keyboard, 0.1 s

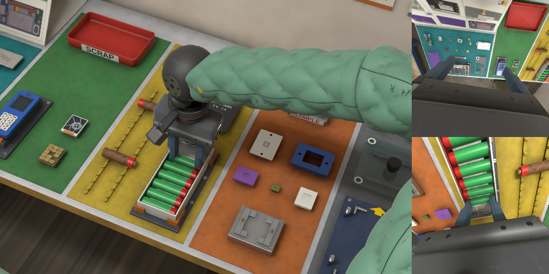R 9 894 712, 0 100 0, -92 0 40, 39. L -395 629 1016, 0 100 0, 86 0 -51, 110. Camera 932, 4 76 65, 100 -5 0

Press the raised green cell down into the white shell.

R> r9 w2 L> w1
